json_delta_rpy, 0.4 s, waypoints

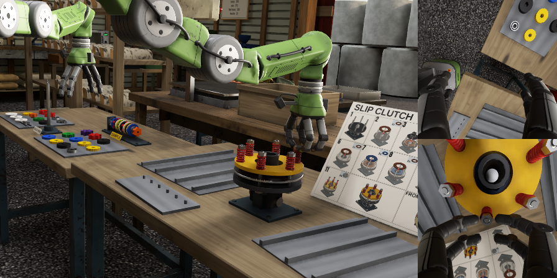R 617 -399 976, -1 0 -100, 64 77 -1, 25, tips 18 -21 131, 18 20 131, -18 19 130, -18 -19 131. L 622 415 1036, 1 0 -100, 100 9 1, 126, tips 19 74 147, 18 -74 147, -18 -74 146, -18 74 147. Base. Camera -482 -799 1250, 83 52 -22, 54 -84 6

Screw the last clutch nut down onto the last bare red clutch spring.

{"right": {"position": {"x": 4.3, "y": 14.7, "z": -0.1}, "rotation": {"roll": 0.4, "pitch": -0.2, "yaw": 51.3}, "grip": 0.19, "thumb": {"thumb_x": 0.0, "thumb_y": 0.8, "thumb_z": -1.1}, "index": {"index_x": 0.0, "index_y": 0.1, "index_z": -0.1}, "middle": {"middle_x": 0.0, "middle_y": 0.7, "middle_z": 0.9}, "ring": {"ring_x": 0.0, "ring_y": -0.5, "ring_z": 0.4}}, "left": {"position": {"x": -0.1, "y": -0.1, "z": 0.0}, "thumb": {"thumb_x": -0.2, "thumb_y": -0.7, "thumb_z": 0.8}, "index": {"index_x": 0.0, "index_y": 0.7, "index_z": 0.1}, "middle": {"middle_x": 0.0, "middle_y": -0.1, "middle_z": -0.1}, "ring": {"ring_x": 0.0, "ring_y": 0.6, "ring_z": -0.5}}, "base": {"forward": -0.2, "left": -0.1, "turn_left": 0.0}}
